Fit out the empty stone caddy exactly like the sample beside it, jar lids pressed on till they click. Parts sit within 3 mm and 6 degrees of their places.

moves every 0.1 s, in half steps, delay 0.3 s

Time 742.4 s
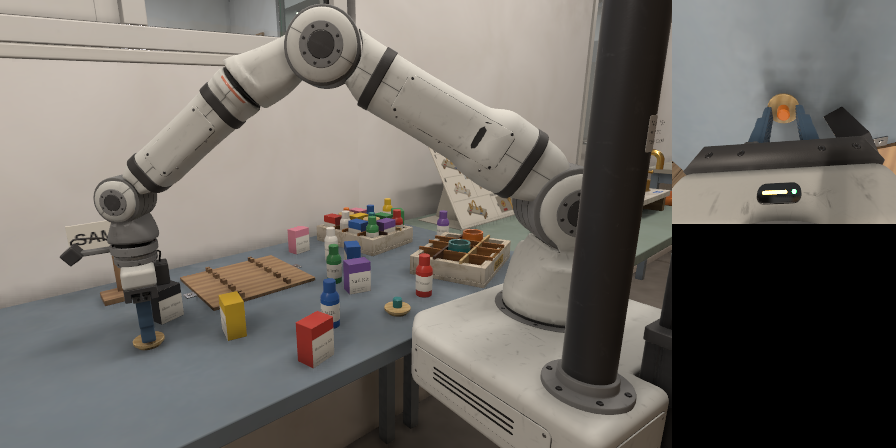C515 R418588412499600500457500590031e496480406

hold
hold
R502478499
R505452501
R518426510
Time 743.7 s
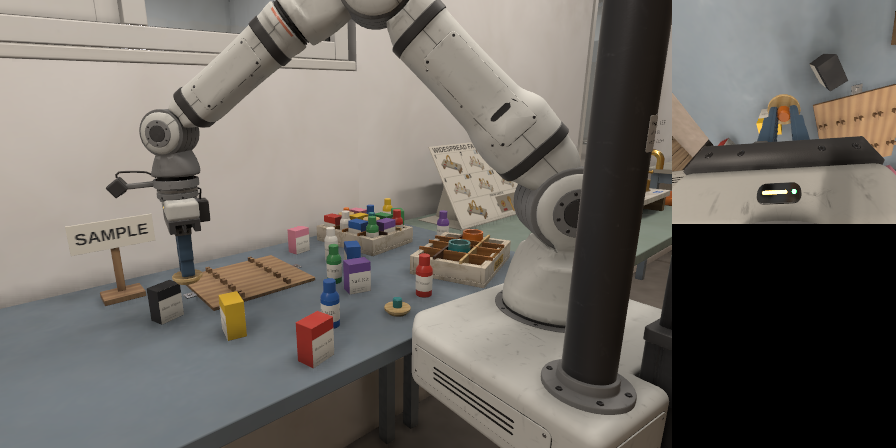C515 R436563422499600500457499590017e514459409

R594500555
R594500555
R594498555
R594498555
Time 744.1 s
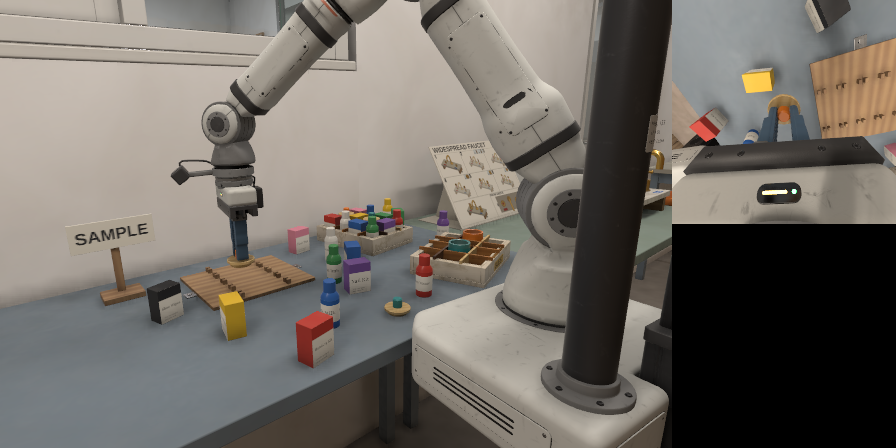C515 R457562435499600500457500590017e528450414

R594500555
R594500555
R594498555
R595498557
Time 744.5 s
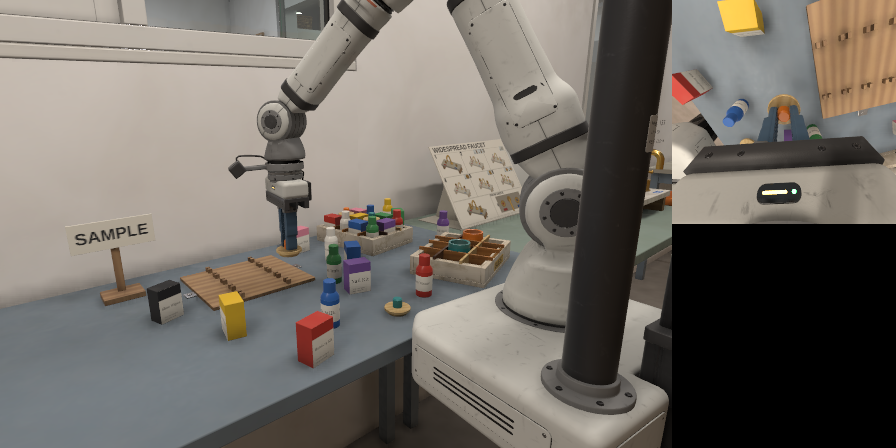C515 R480562448499600500457499590017e544443418

R593500558
R592500556
R594500555
R595498557
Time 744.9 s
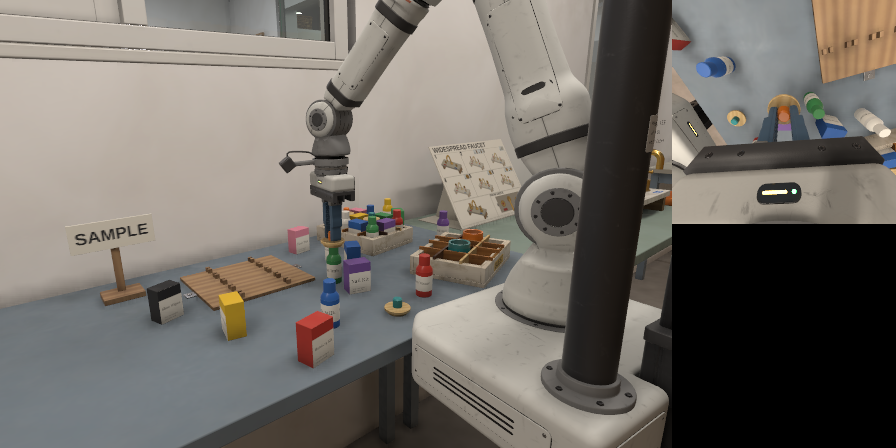C515 R501562460499600500457499590017e555439419

R593500558
R593500558
R595500557
R595500557
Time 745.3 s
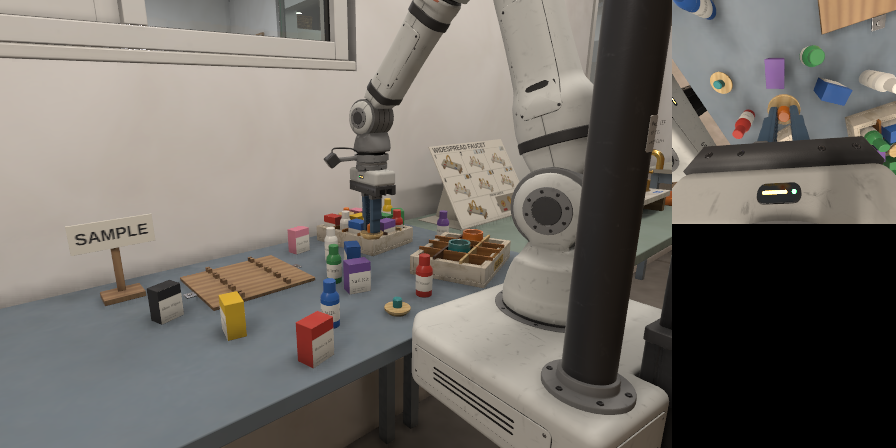C515 R521562472499600500457499590017e563438421

R593500558
R593500558
R595498557
R596498559
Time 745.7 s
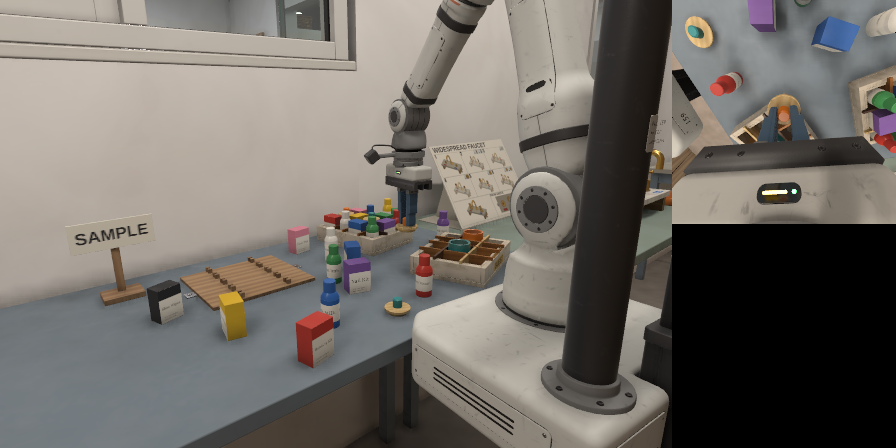C515 R542562484499600500457499590017e569438424

R594500560
R594500560
R593502558
R585512552
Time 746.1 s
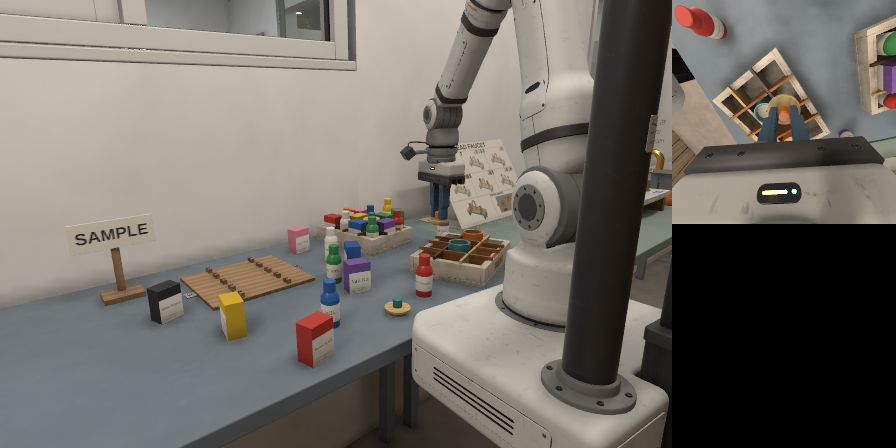C515 R560562495499600500457499590017e573439429

R570524542
R540530527
R514530512
R502520503
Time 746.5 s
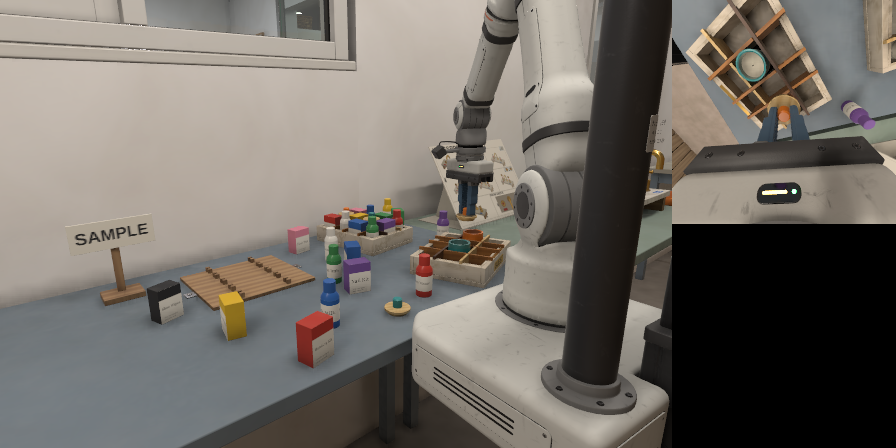C515 R579564506499600500457499590017e579441437

hold
hold
hold
hold
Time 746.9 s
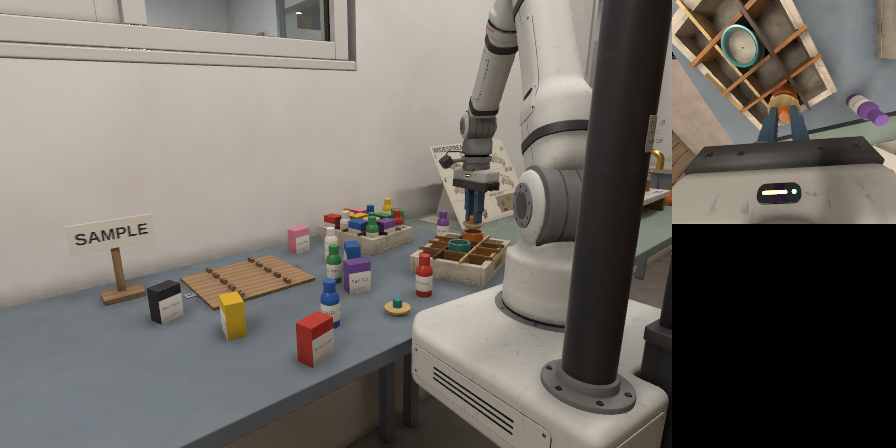C515 R583569508500600501457499590017e581444443

R497508499
R497518499
R497520499
R500516500
R500512500
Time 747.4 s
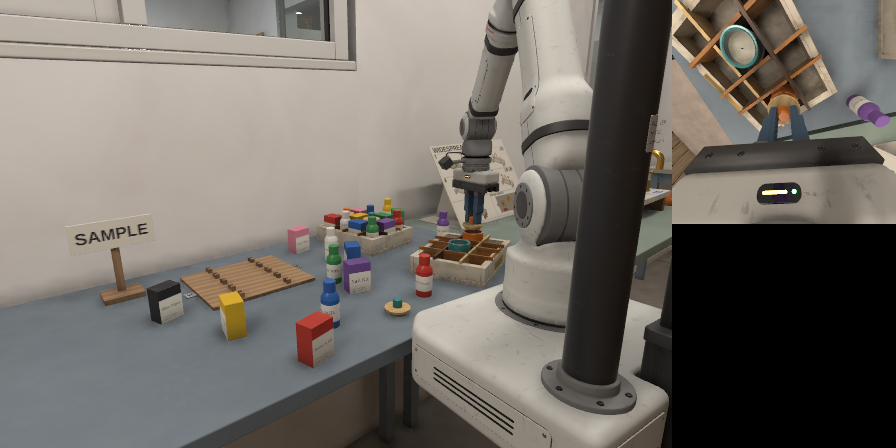C515 R582570508500600501457499590017e581444444

R500514500
R499514498
R497518499
R497518499
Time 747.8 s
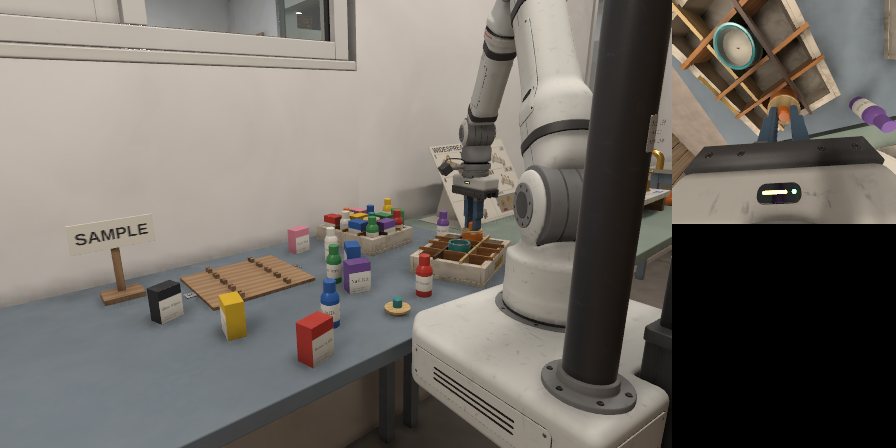C515 R583573508501600501457499590017e581445446

hold
hold
R497508499
R497502499500498500511
R497500499
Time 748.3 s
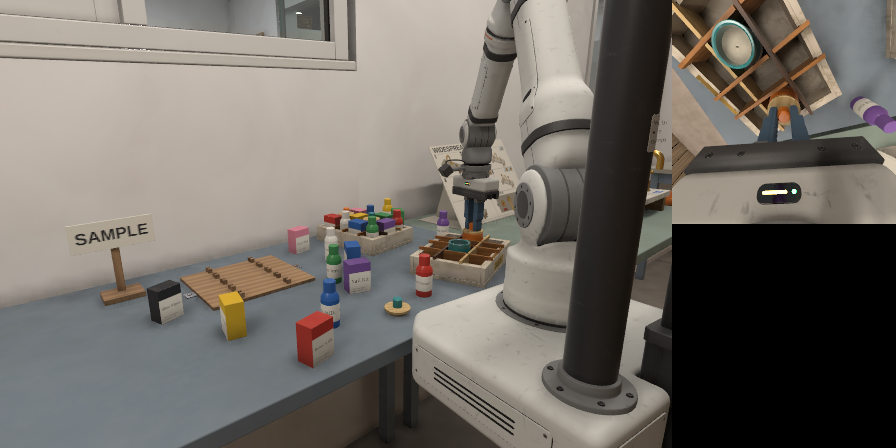C515 R583574509501600501457499590017e581446447

hold
R500500500
hold
hold
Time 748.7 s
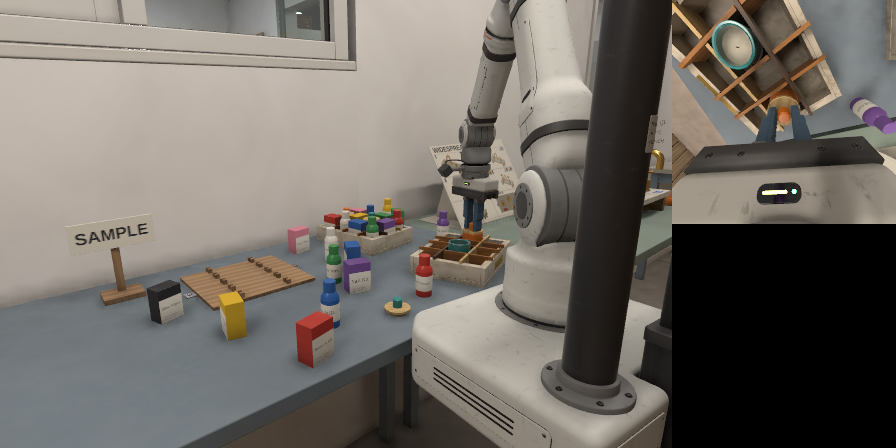C515 R582574508501600501456499590028e581446447

hold
R500478500
R495458499500502500536
R465458493500504500500
R432470485500508500500
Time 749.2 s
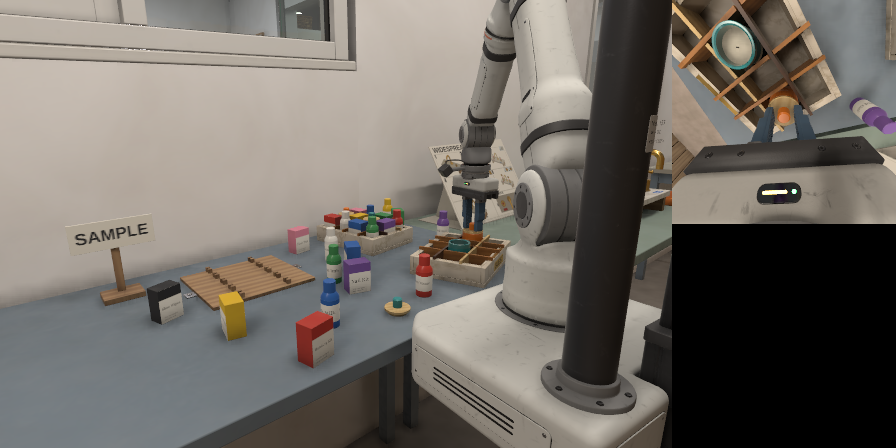C515 R583572509501600501456499590028e581445445

R409486480500512500500
R399496477498514501500
R397500476498514501500
R395500477499514503500
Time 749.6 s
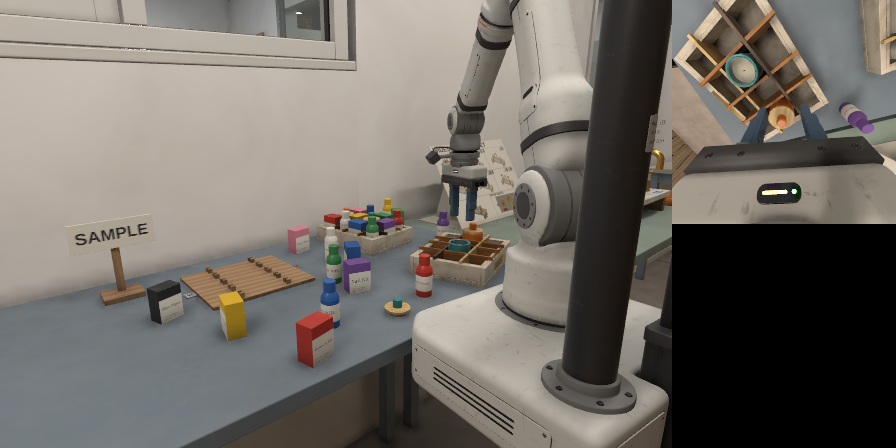C515 R570565506501600501461499592056e576442439

R394500475501514502500
R394500475500514500500
R393502478498514501500
R393502478499514503500
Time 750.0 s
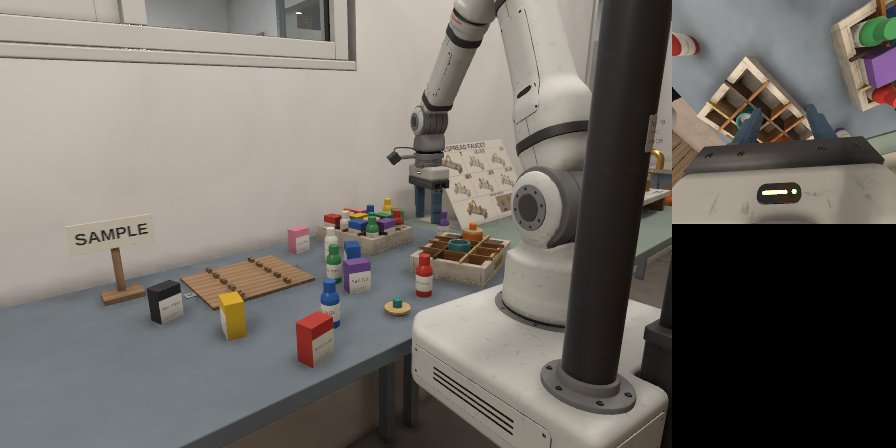C515 R547565501500600501471499596064e567442437

R393500478499514503500
R397500476498514501500
R403502479500512500500
R417504482501508502500
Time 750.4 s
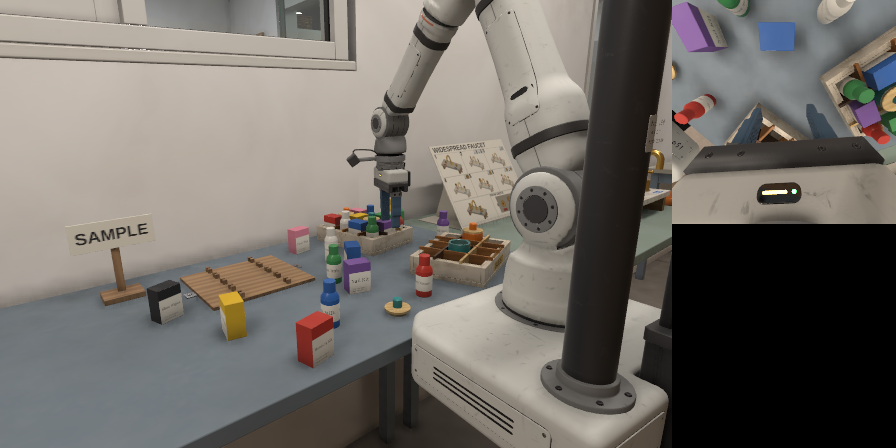C515 R524565496500600501482499598064e558444437

R449514489499504503500
R481522495
R496518500
hold
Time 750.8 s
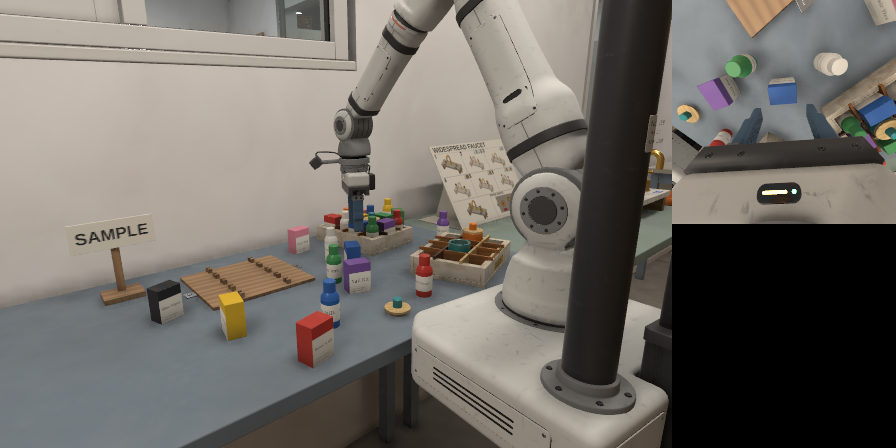C515 R507566492500600501488499599064e550446437

hold
hold
R500516500
R500532500
R500542500
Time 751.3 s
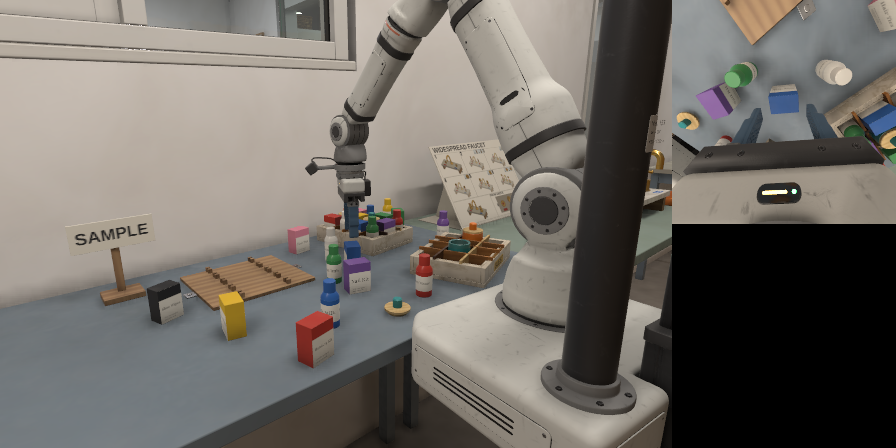C515 R506569492499600500488500599064e549447439

R502540499500498500500
R502534499
R500526500500500500473
R500516500
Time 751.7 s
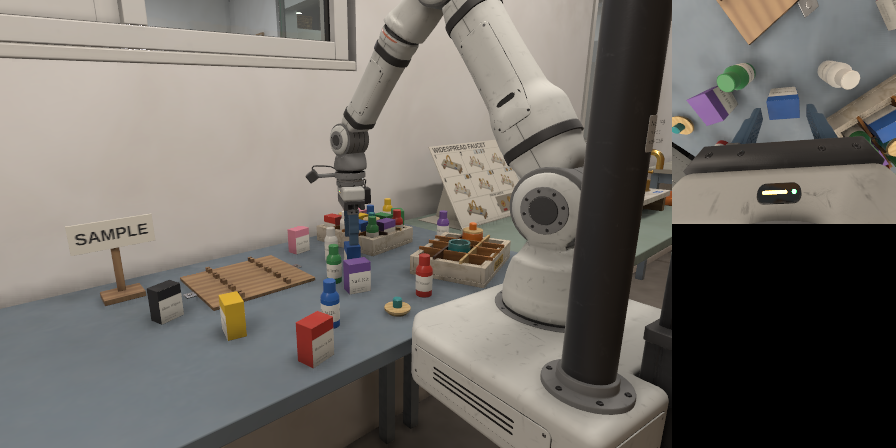C515 R506576492499600500488500599064e546450443

hold
R500500500
hold
hold
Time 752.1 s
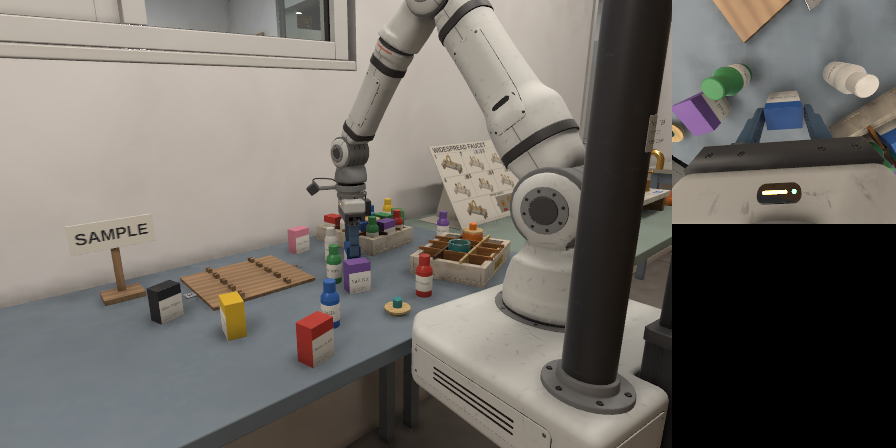C515 R506581492500600500488500599049e544452444

hold
hold
R502480499
R504456500500504500500
R514430501500514500500
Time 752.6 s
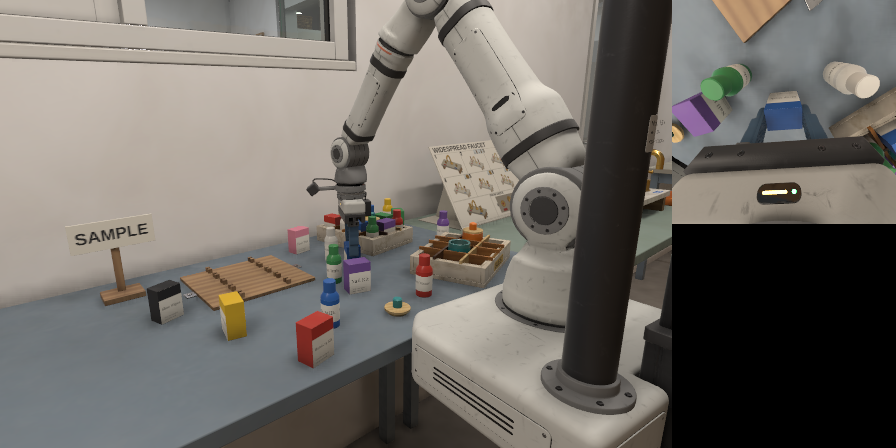C515 R506581492500600500488500599047e544452445

R526416501500524500500
R543416502500532500500
R560426503500534500500
R579444506499534498500
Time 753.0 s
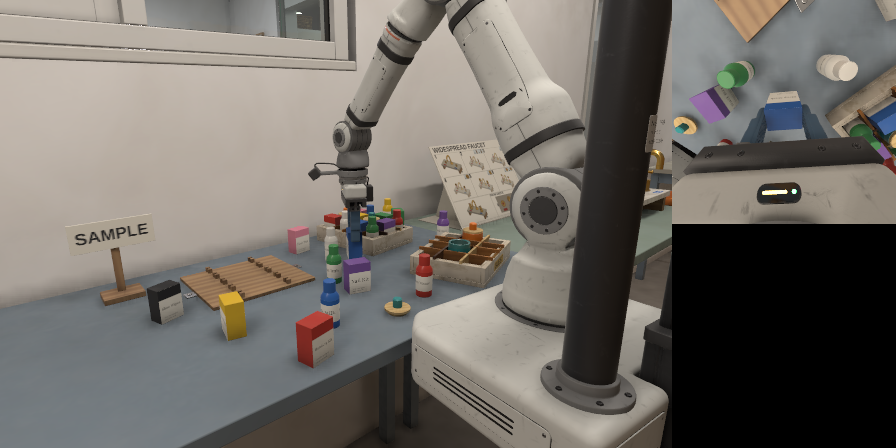C515 R509567492499600500497500600047e551446438

R590460506499536498500
R595478506499536498500
R597492507502534499500
R600500507502534499500
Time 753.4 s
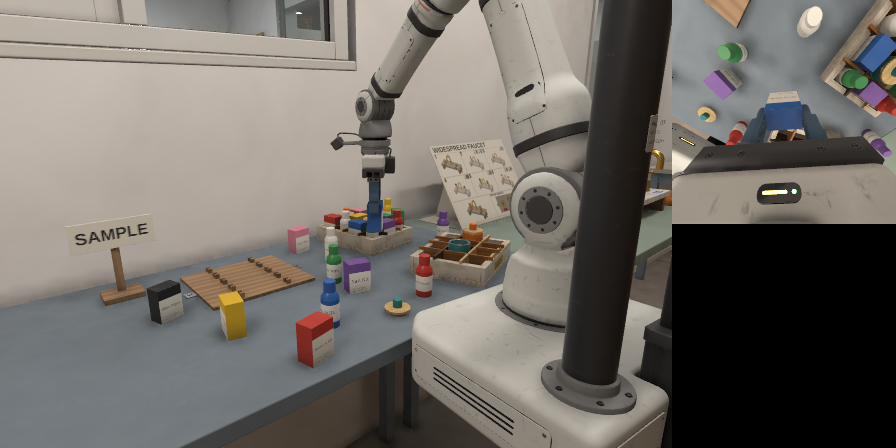C515 R523555493499600500520500598047e560441431

R599502506499534498500
R590500506499528498500
R576502506499518498500
R548512502501508497500
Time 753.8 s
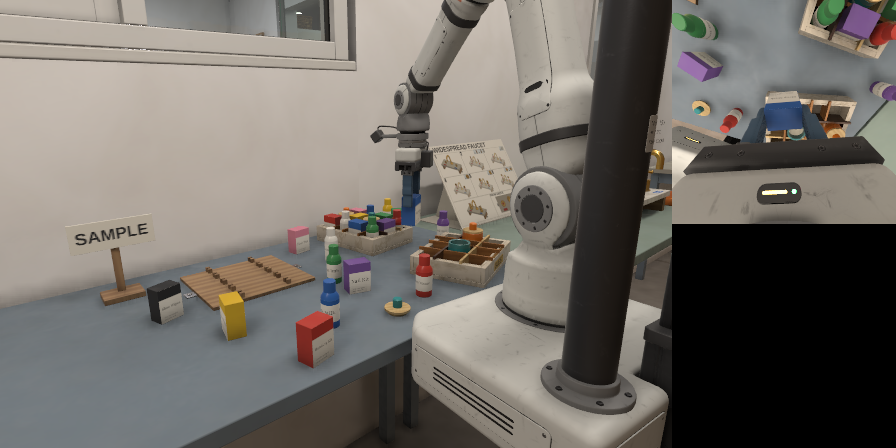C515 R547553494499600501548500587047e571438425

R519520500
R503516501500500500500
hold
hold
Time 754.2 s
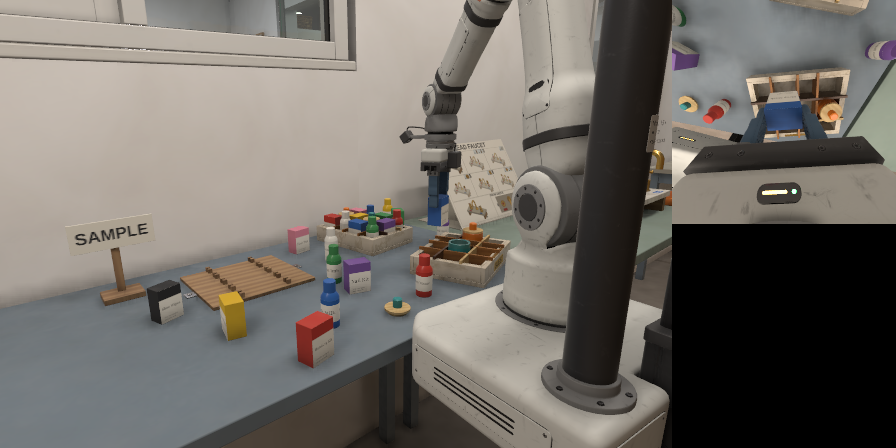C515 R558555495500600501556499583047e574438425

R500500500
R500504500
R500520500
R500540500
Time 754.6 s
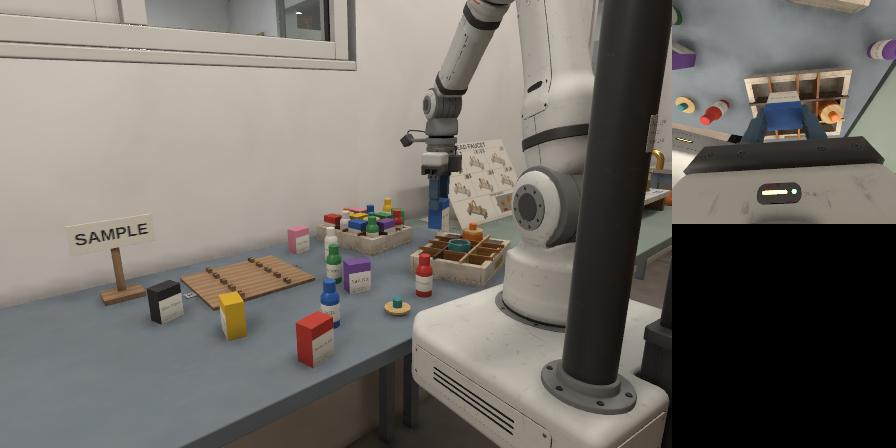C515 R558556495500600500556500583047e574438426

R500558500
R500566500
R500564500
R500556500
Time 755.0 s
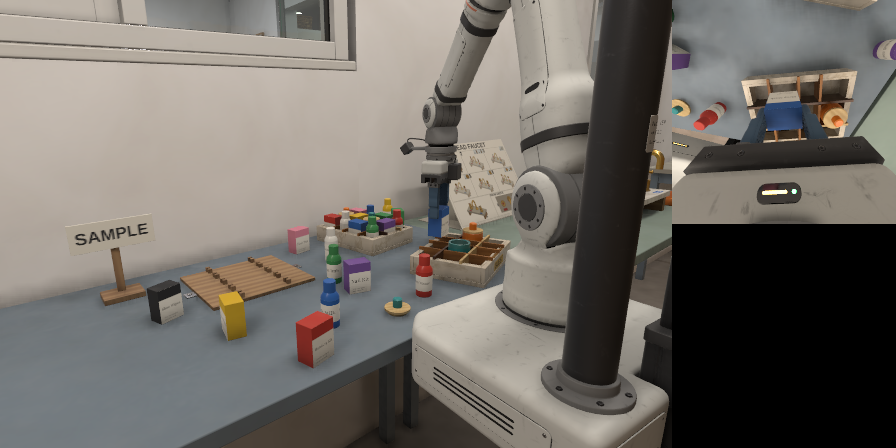C515 R558564495500600500556500583047e572440432

R500540500
R502524499500502500512
R502512499
hold
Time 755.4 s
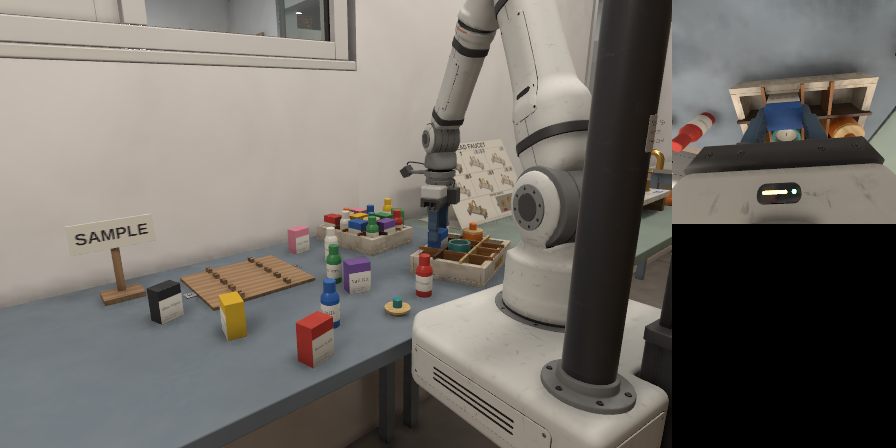C515 R558577495500600500556500583047e570444441

hold
hold
hold
R500478500
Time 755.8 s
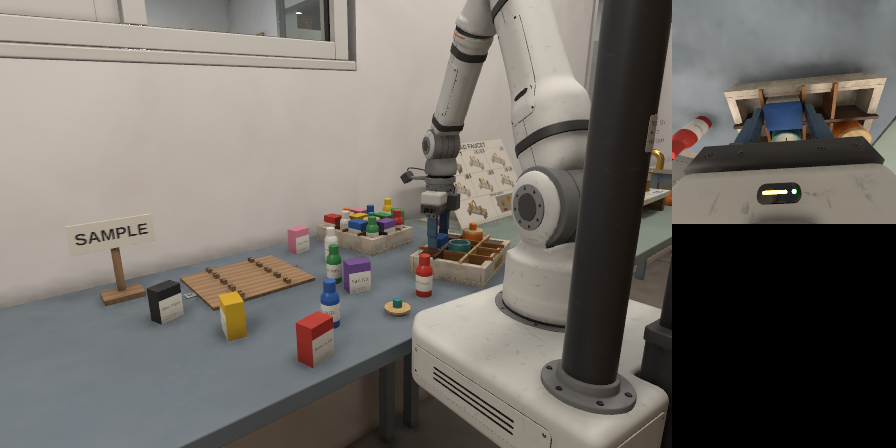C515 R558578495500600500556500583059e570444443

R496456500500500500505
R479438508
R456434517500502500500
R431452530500504500500
R412476537500504500500
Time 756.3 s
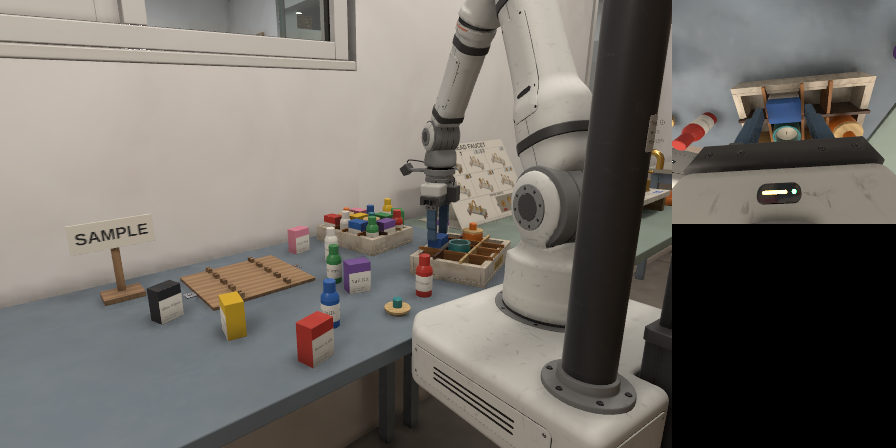C515 R557572495500600500556500583059e571442439

R405494541500506500500
R403500540500506500500
R403500540500506500500
R403500540
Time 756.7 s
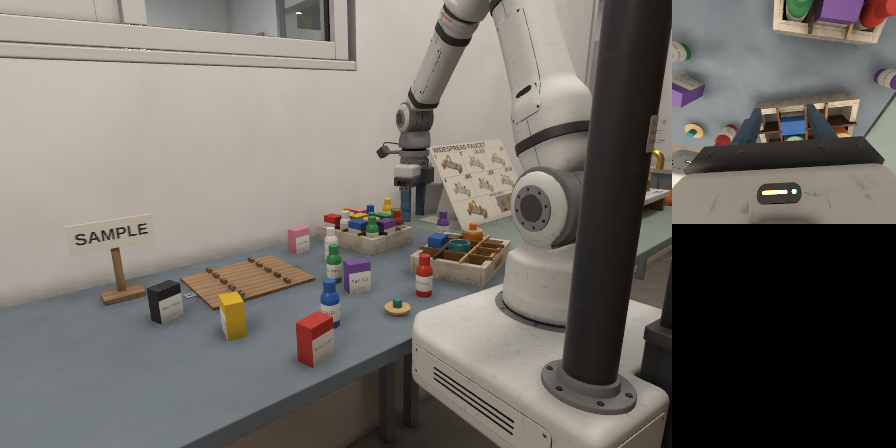C515 R541563502500600501559500581064e567442436

R403502540501504502500
R404500539501506502500
R404500539501506502500
R403500540501506502500
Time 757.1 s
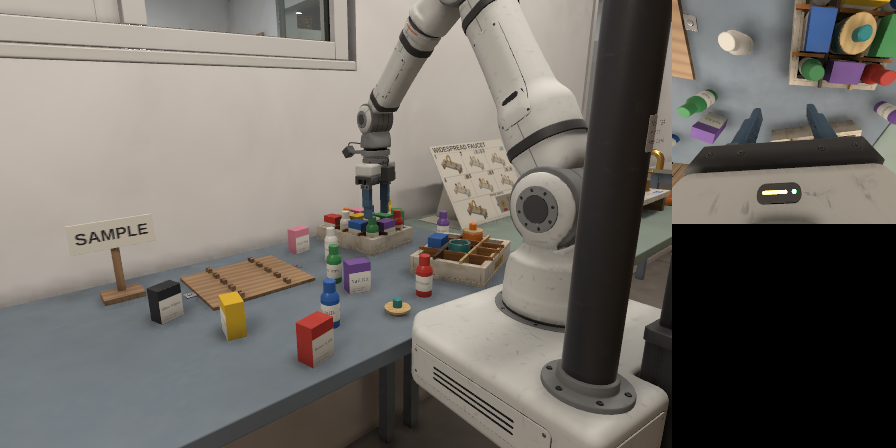C515 R520563511500600500562499579064e556448445

R403500540501506502500
R404500539500504500500
R404502539500504500500
R404502539501506502500
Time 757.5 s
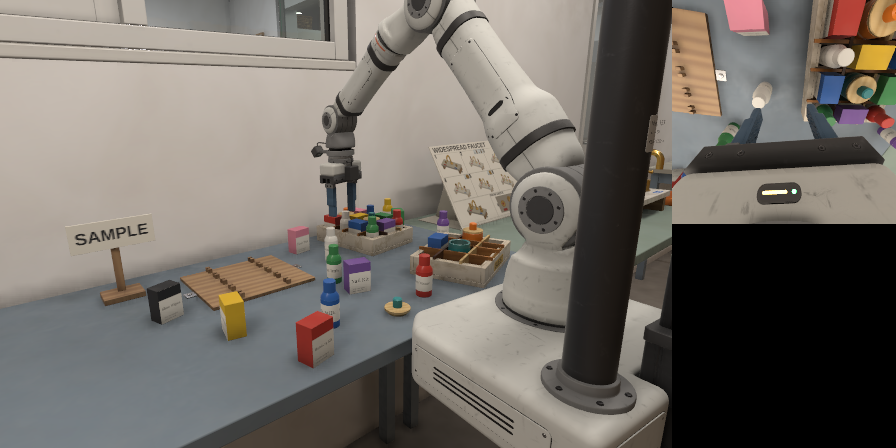C515 R496563521500600501566499575064e542459454

R416508535
R432516527
R461524517
R487526506
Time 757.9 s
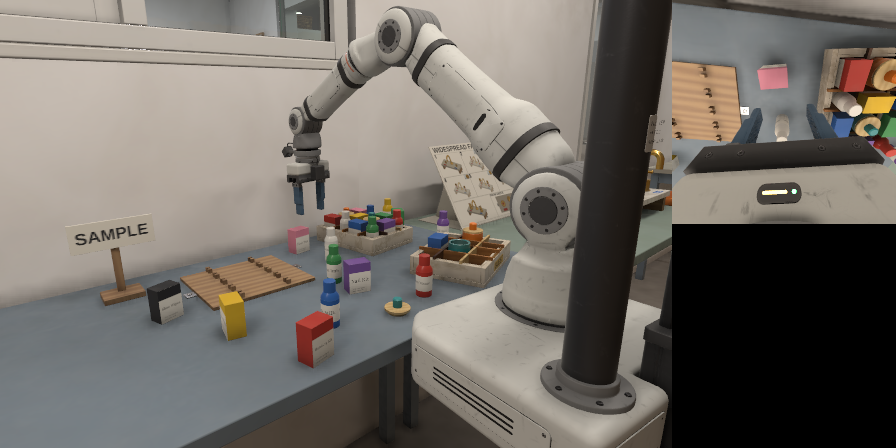C515 R478563528500600501568499573064e533469460

R500516500
hold
hold
hold
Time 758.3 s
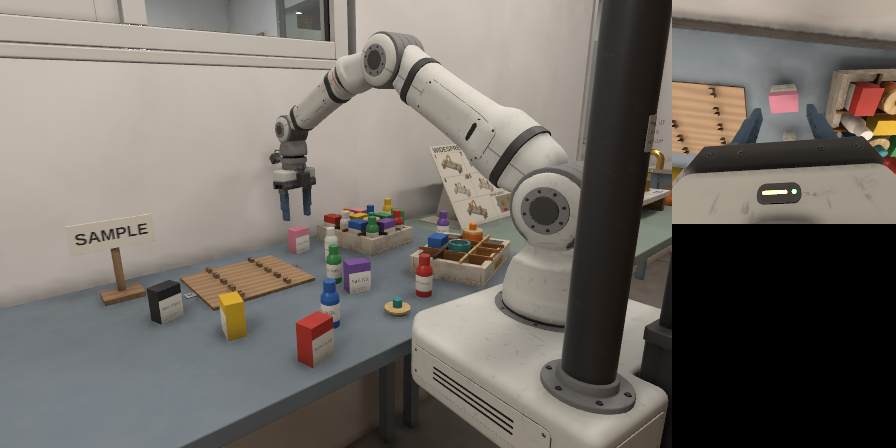C515 R471568531500600501568500573064e526478464

hold
R500516500
R500532500500502500500
R502540499
R502540499
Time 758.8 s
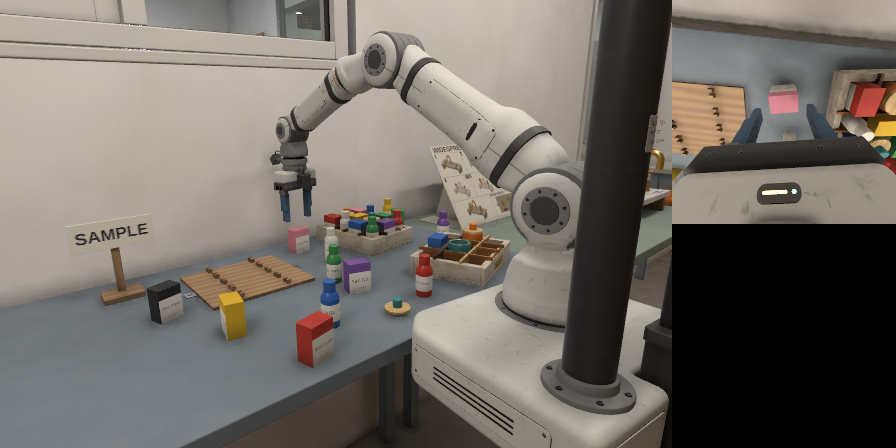C515 R471569531500600501568500573064e526478464

R502534499
R500524500500500500473
R500514500
R500506500
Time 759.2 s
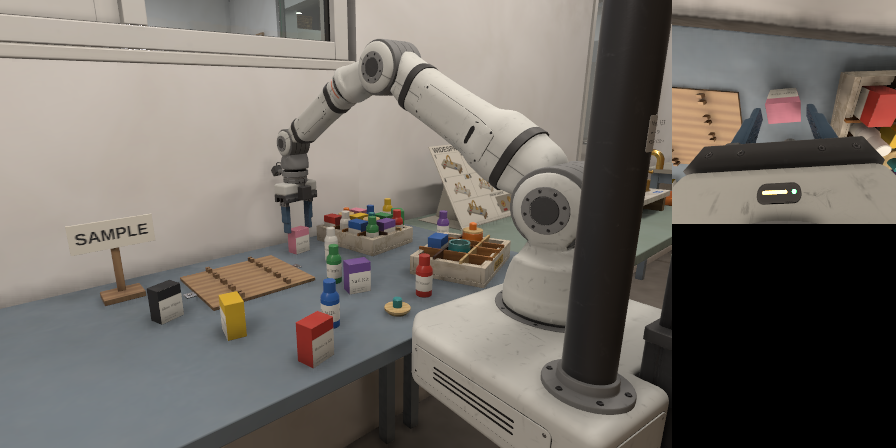C515 R471577531500600501569500572064e525481465

hold
hold
hold
hold
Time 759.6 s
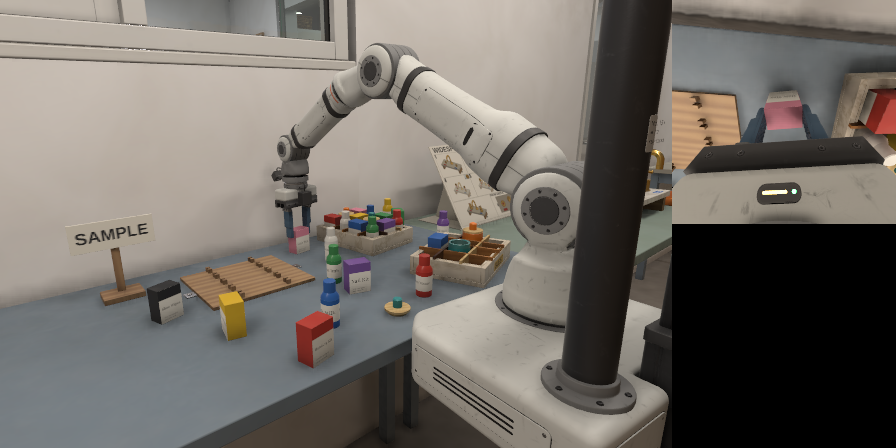C515 R471580531500600501569500572047e524483466

hold
R502480499
R504454500
R519428496500498500500
R534414491
R555414486500496500500
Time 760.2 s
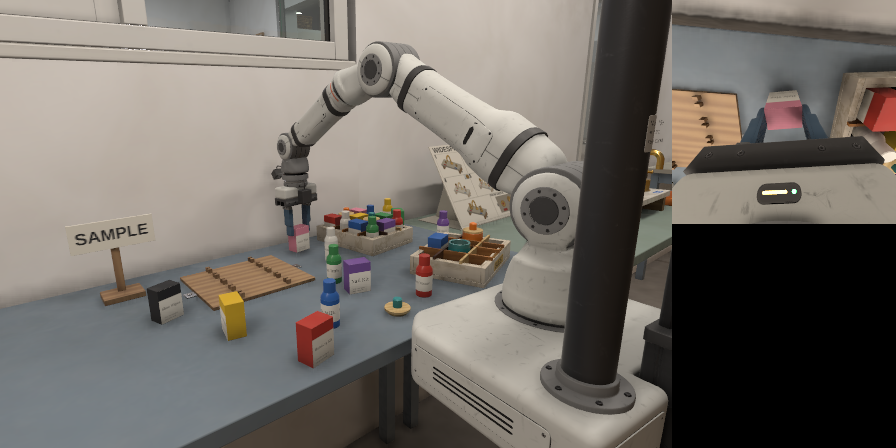C515 R471575531500600501569500572047e526480465

R571424483
R585442479498496501500
R593456476497496499500
R599472478499496498500
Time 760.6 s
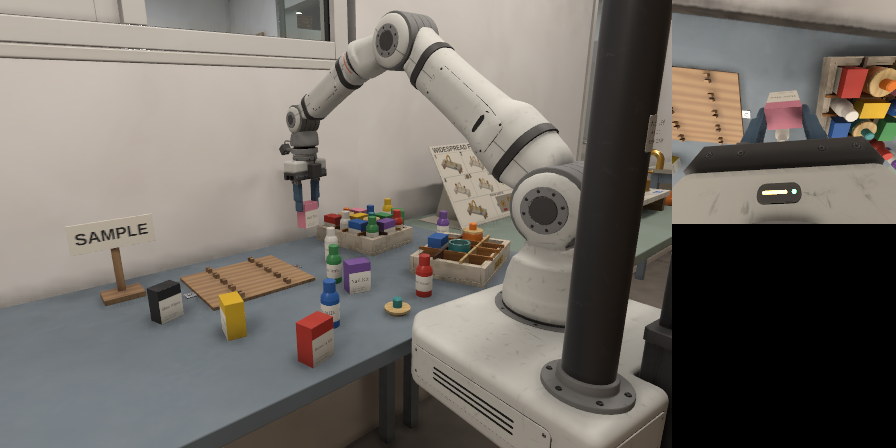C515 R480560529499600501567500574047e532470461

R601484478
R604492475499496498500
R604496475499494498500
R604500475
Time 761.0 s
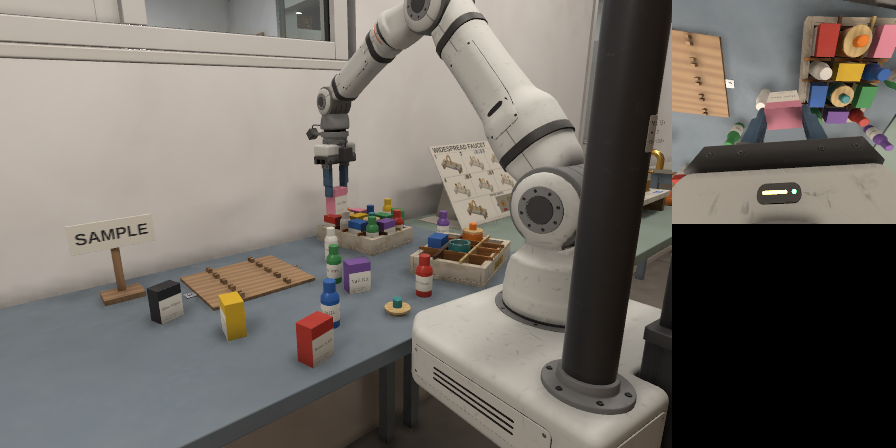C515 R503551523499600501565500576047e548454451

R604500475500496500500
R604498475500496500500
R602498476499496498500
R602500476499496498500
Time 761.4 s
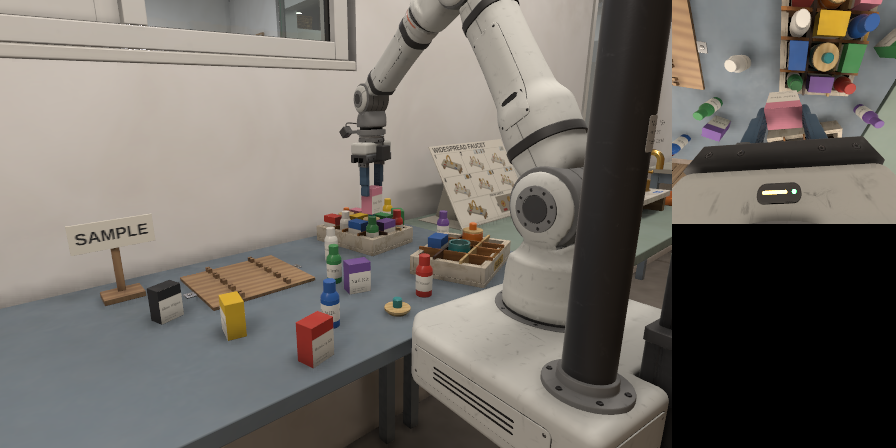C515 R526551518499600501562500578047e560447444

R604500475
R604498475502496499500
R602498476
R602500476499496498500
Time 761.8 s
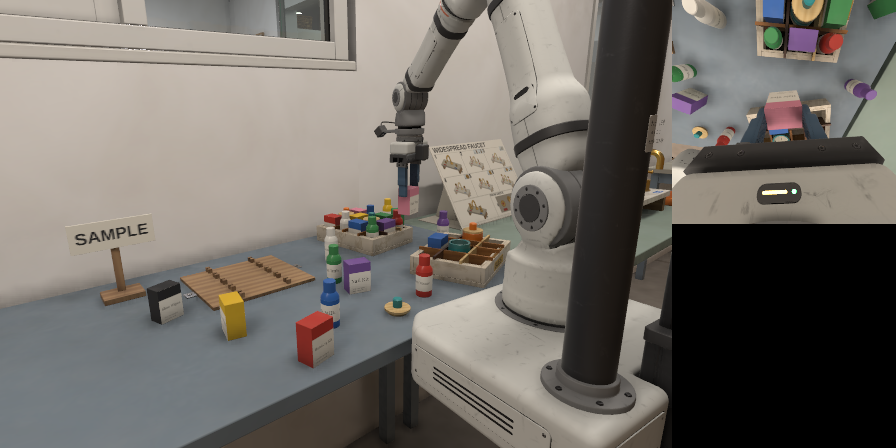C515 R546551513499600500560500580047e567443439

R605500476499496498500
R605500476499496498500
R602500476499496498500
R590504479
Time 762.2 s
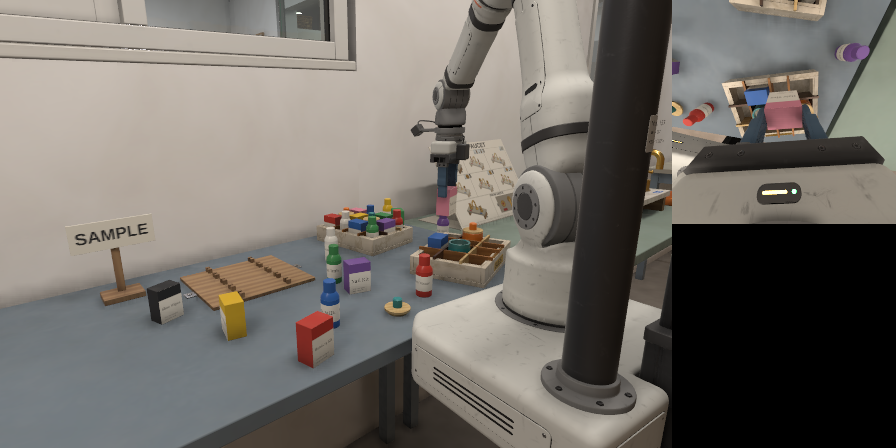C515 R568551507499600501558500581047e576440432

R576510482
R546520491
R518526499
R503518501
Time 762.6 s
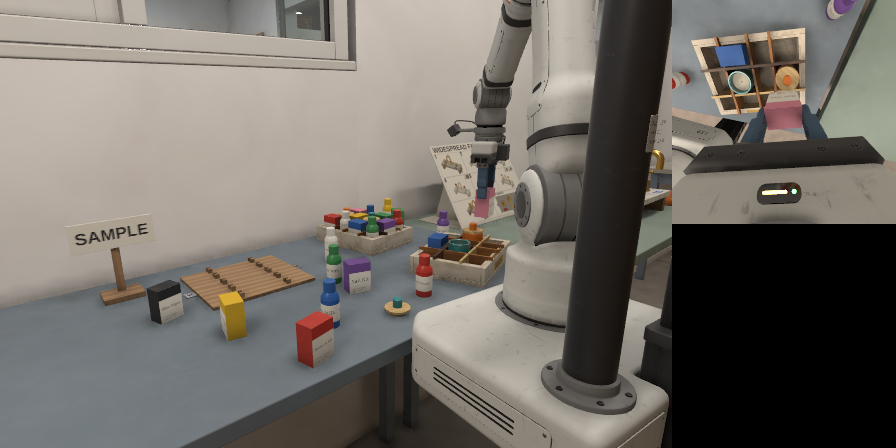C515 R591553502499600500556500583047e583438428

R500506500
hold
hold
R500520500
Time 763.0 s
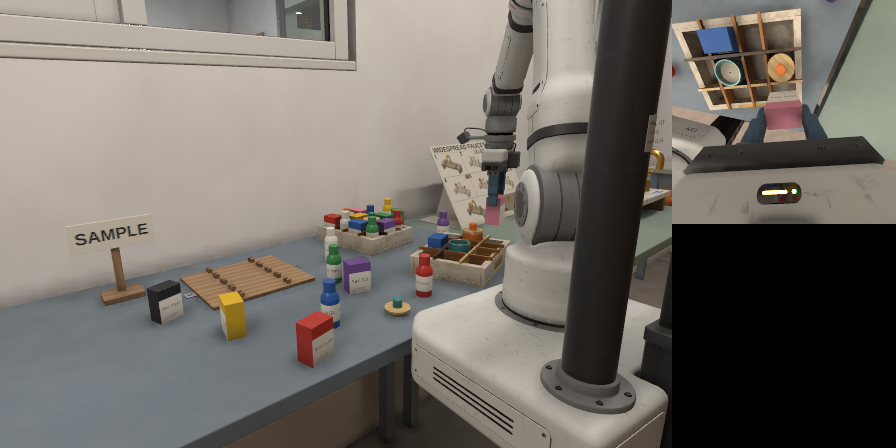C515 R593556501500600500556500583047e584439430

R499542498
R500558500
R500566500
R499564498
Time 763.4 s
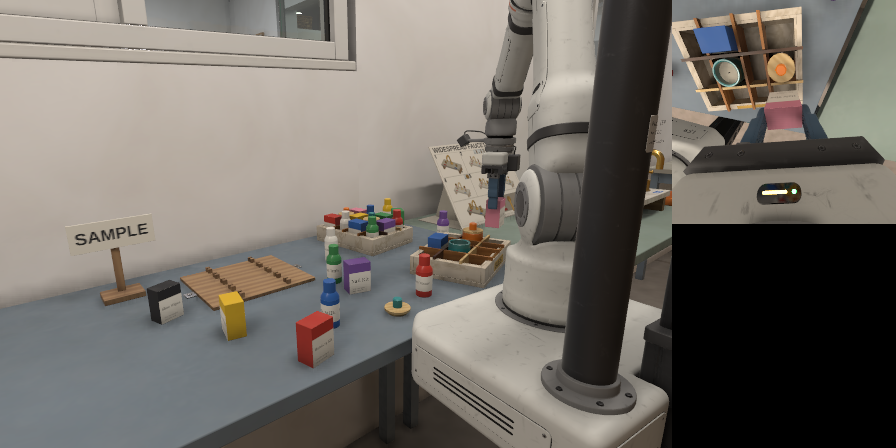C515 R593561501500600500556500583047e584440433

R500556500502498499500
R500540500
R500526500500500500512
R500512500
